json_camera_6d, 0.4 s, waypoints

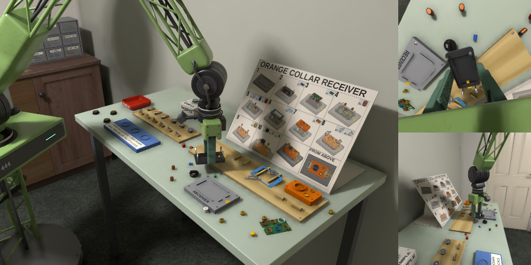R 31 74 1040, 1 89 46, -15 -46 88, 51. Camera 1410, -1 -89 -46
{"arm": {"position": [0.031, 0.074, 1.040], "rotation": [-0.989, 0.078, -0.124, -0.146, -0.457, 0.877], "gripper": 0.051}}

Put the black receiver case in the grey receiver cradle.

{"arm": {"position": [0.034, 0.108, 0.977], "rotation": [-0.904, -0.187, 0.384, 0.427, -0.421, 0.800], "gripper": 0.041}}
